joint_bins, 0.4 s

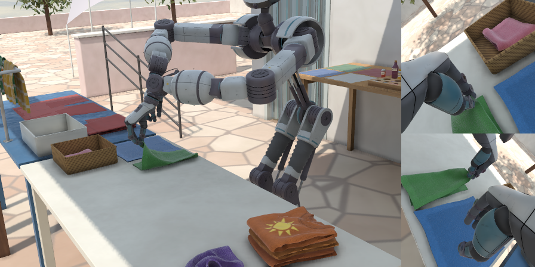R joints 125 52 -111 115 70 -47 37, 688 -136 148, -6 -4 -100, 82 57 -8, 40, tips 21 28 153, 30 88 154, 6 88 154. L joints 100 30 -81 87 49 -72 60, 863 51 109, -7 0 -100, -100 1 7, 0, tips 22 -50 153, 31 -64 155, 5 -62 153. Torso joints 453. Base. Camera 1638 1887 747, -48 -82 -30, -85 52 -5

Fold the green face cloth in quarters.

128 128 128 128 128 128 128 87 128 128 128 128 128 128 128 128 128 127 126 129 123 131 129 125 0 128 128 128 128 128 128 128 128 128 128 128 128 128
